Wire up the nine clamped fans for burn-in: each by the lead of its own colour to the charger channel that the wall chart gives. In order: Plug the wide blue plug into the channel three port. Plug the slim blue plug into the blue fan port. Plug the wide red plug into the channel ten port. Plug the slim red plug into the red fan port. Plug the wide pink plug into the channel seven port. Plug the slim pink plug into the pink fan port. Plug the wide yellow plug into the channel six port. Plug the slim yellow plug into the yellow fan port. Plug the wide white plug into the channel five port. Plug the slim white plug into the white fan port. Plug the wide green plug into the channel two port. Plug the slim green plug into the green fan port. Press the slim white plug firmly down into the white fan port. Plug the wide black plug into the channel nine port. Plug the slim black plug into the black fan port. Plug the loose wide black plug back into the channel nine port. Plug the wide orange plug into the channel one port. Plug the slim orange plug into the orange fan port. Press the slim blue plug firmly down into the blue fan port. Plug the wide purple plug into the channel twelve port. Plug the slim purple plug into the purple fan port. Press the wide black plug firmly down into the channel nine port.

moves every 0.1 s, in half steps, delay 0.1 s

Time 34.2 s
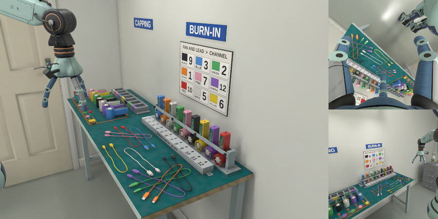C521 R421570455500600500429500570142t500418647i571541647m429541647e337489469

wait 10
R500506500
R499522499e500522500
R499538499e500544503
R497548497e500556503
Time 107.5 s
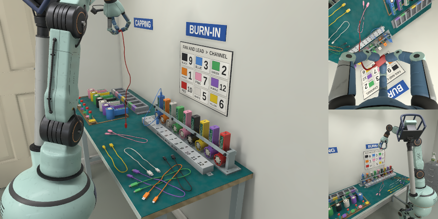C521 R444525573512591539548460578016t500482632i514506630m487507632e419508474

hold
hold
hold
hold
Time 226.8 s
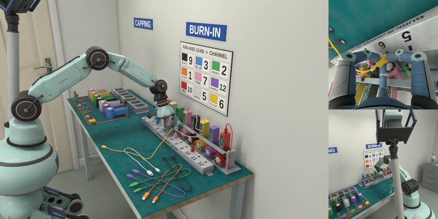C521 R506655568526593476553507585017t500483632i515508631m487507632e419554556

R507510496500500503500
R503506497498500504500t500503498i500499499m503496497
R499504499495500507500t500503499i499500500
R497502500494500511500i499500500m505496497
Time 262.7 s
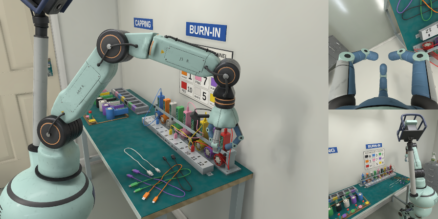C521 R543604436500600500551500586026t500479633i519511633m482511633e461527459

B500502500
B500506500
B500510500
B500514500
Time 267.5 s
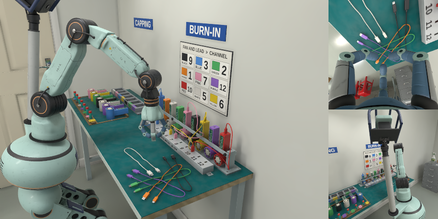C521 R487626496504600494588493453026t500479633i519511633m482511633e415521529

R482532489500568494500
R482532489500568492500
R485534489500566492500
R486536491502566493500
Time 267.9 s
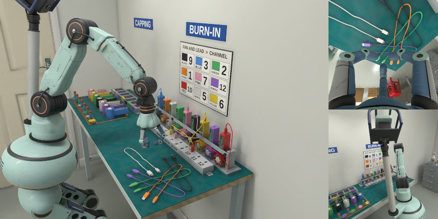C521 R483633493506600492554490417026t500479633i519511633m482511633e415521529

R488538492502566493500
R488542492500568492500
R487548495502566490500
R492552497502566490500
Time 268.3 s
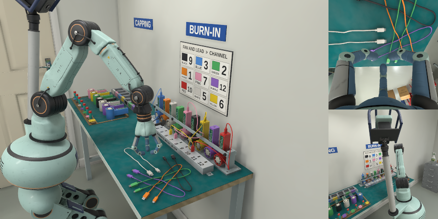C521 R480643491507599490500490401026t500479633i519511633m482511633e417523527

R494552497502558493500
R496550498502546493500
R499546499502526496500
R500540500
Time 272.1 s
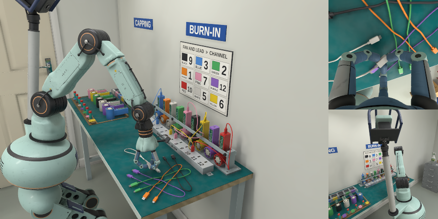C521 R482659491510599489467493406017t500484632i515508631m487508632e427531524

hold
R500478500499490501500t500503499i497499499m504497498
R501454501497478500500
R498430507496464501500t500503498m504497497
R495418515493452504500
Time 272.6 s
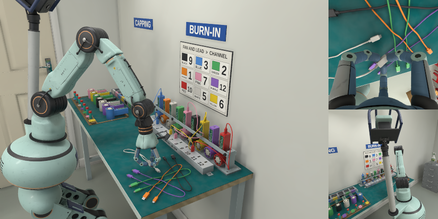C521 R482654491510599488474491404017t500484632i515508631m487509632e424528525

R491420538490442504500m505496497
R488436558490436504500t500504498i496498497m505496496
R484456572488430505500i495498497m506495496
R481480577487432507500t500505498
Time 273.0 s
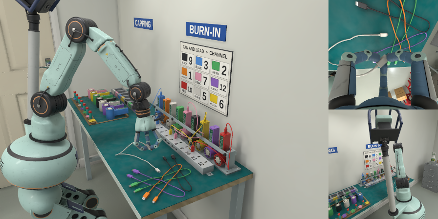C521 R481638499514598486516484403017t500484632i515508631m487509632e412519532

R483494579487434507500
R483498579487432507500
R483500573487434507500
R483500573486432508500
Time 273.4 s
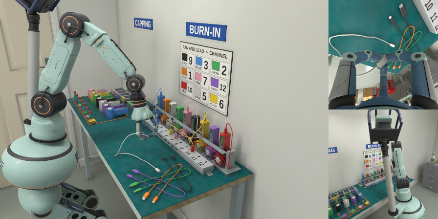C521 R477635515517597484563477426016t500485632i515508631m487509632e404515540

R484500572486432508500
R483500573486434508500
R484502572486436508500
R486502573484434509500
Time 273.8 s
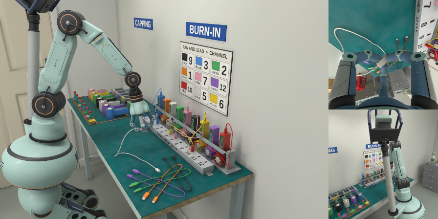C521 R473635531520596482592475469016t500485632i515508631m487509632e399514544

R493502575483434511500
R500504576483434511500
R515508578481434509500
R528512578481434509500
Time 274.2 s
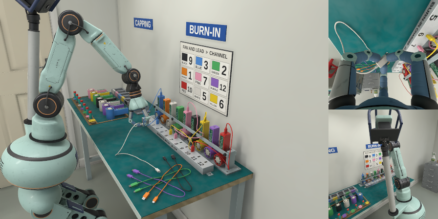C521 R472635547523595479596481520016t500485632i515508631m487509632e398514548

R545516576481434509500
R558520572480434510500
R572528570480438510500
R582538571481442509500
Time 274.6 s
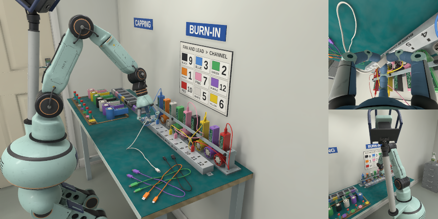C521 R481639564527594477575495566016t500485632i515508631m487509632e407519555

R571550560488462505500
R555558542496482501500
R533554524500494500500
R518544511
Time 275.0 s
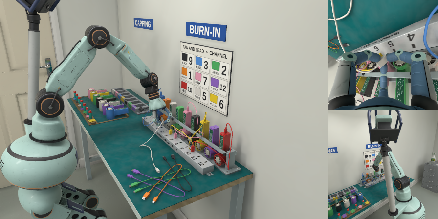C521 R496649576529593476552506585016t500485632i515508631m487509632e421531564

R507524505t500503498m505496497
Rt500502498i497499498m504496497
R500500500
hold
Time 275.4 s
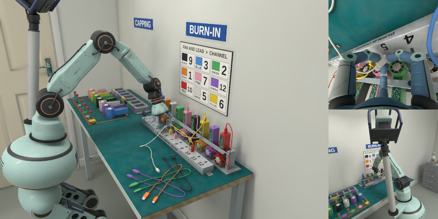C521 R499655578529593476552506585016t500484632i515508631m487509632e425536566

R501500499t500503499m504496498
R508504500501502499500
R515508502501504499500
R514510501
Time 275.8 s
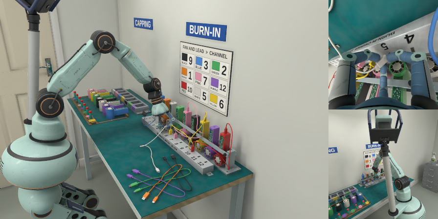C521 R499655578529593477552505585017t500484632i515508631m487509632e425536566

R507510499m504497497
R502508496498500504500
R497504497497500508500i498499499
R499502501494500511500t500503498i497498499m505496496
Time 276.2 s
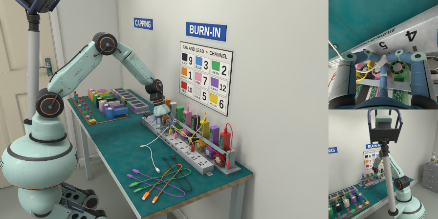C521 R501657578528593476553506584017t500484632i514509630m486508632e427538566

R498500507492500515500t500504498m506496496
R498498510492500515500i497497498
R497496511495500513500
R497496511495498510500
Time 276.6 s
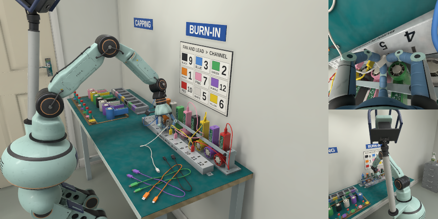C521 R501657579519594472553515584016t500484632i513508631m487508632e430541568

R497498511498498507500
R497498511
R495498510
R495500507
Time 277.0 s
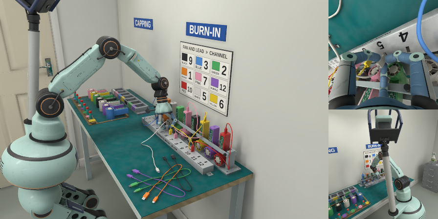C521 R500656581514595470551519584014t500484632i511506629m487509632e430543569

hold
hold
hold
hold
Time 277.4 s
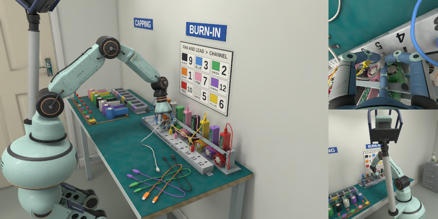C521 R499656582514595470551519584014t500484632i511506629m487509632e430543570

hold
hold
hold
hold
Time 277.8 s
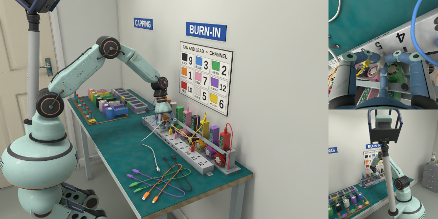C521 R499656582514595470551519584014t500484632i511506629m487509632e430543569

hold
hold
hold
hold
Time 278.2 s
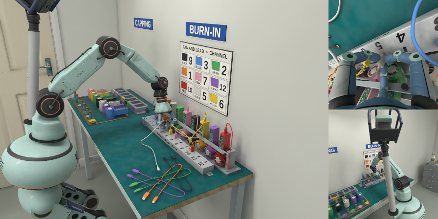C521 R499656582514595470551519584014t500484632i511506629m487509632e430543569

hold
hold
hold
hold
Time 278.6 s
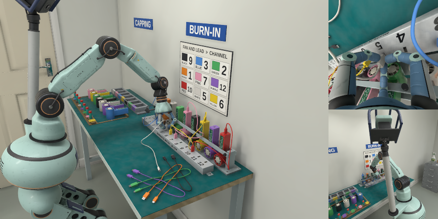C521 R499656582514595470551519584014t500484632i511506629m487509632e430543569

hold
hold
hold
hold
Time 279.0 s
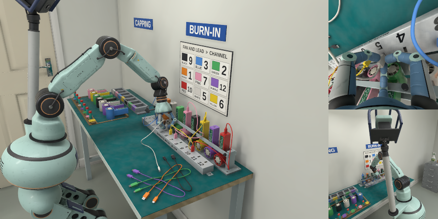C521 R499656582514595470551519584014t500484632i511506629m487509632e430543569

Rt500505497i498499499m506494495
R501502501t500508495i494497497m510491492
R501504501500496500500t500509494i494497496m511491491
R500506500500490500500t500510495i494497497m512489491
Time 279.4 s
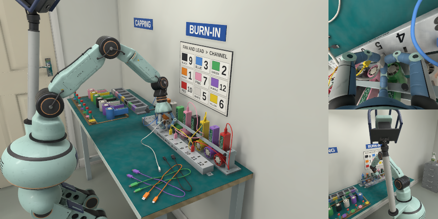C521 R499656582514595470551519584012t500484632i509505628m488509632e430543570

R497506500501496501500
R497506500501506501500i497498499
R497508500500512500500
R499510501500514500500
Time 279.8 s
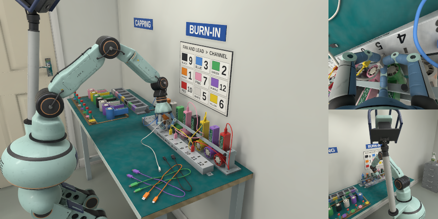C521 R499656582514595471550518585010t500485632i506504627m487509632e430543569

R499510501500504500500
R500510500500494500500
hold
Rt500510494m513489489
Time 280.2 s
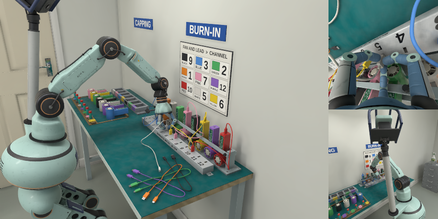C521 R499657582514595471552518583009t500485632i506504626m487509632e430543570

hold
hold
hold
hold
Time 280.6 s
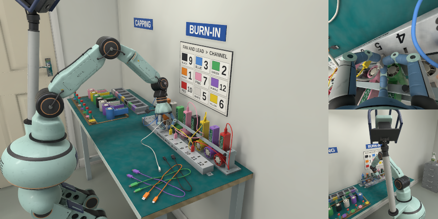C521 R499657582514595471552518584009t500485632i506504626m487509632e430543570

R500510503500496503500t500514491i495496496m518486484
R500512503500492503500t500515490i494496495m519486482
R499512501500494500500i493495495
R499512501
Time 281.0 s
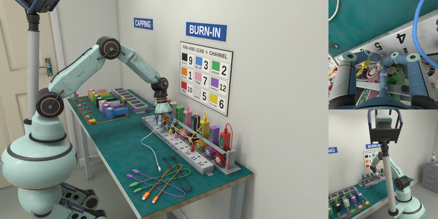C521 R500657582514595471550519585009t500485632i506504626m487509632e430543570

R499512501500508500500
R499514501501514501500
R499514501501506501500i494496496
R499514501500496500500
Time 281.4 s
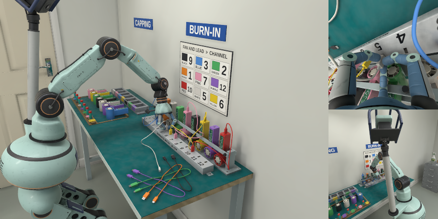C521 R500657582513595470553518583009t500485632i505504626m487508632e431544570

hold
R497510503t500512492i496497498m516489487
R499510501500500503500t500504497i498499499m506496496
R499508501t500499500i501500500m499500500
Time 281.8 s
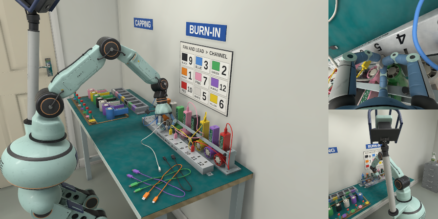C521 R500658582514594470551518584009t500485632i505503626m487508632e431544570

Rt500497500i503502500m497502500
Rt500495500i505503500m496502500
hold
R500500500t500498500i502501501m499501500
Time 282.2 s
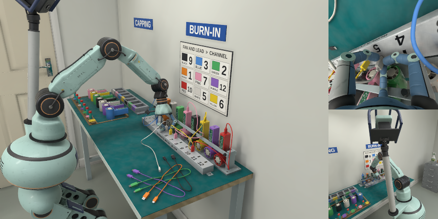C521 R499659582513595470551519584015t500481632i507505625m484510632e431544570

hold
Ri501501501
R501494499i501501501
R503486494503500500500
R505476490517500506500i504502503
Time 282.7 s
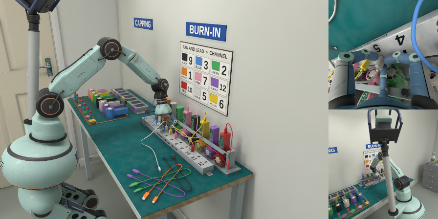C521 R499658582513595471551519584018t500479632i509506626m483511632e431544570

R508468488532502514500t500506501i503501507m503497501
R509468489533502516500
R506474492529500514500t500505500i499499503m504497500
R504484496518500508500t500505500i501501501m505497500
